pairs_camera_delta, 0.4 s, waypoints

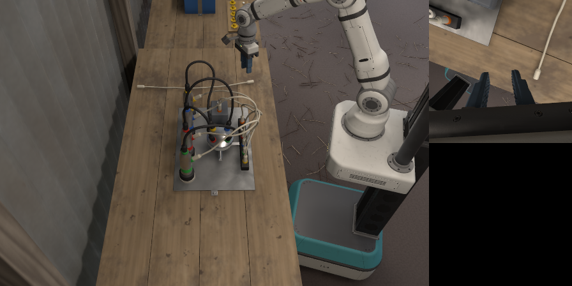R 130 -307 1581, 5 73 69, -43 -60 67, 32. Base. Camera 2057, 0 -63 -77

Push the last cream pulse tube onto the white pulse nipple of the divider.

position x=+11 y=-38 z=+52 rotation rx=+11.6 ry=+20.4 rz=-11.3 | base forward=+0 left=+0 turn_left=+0.0
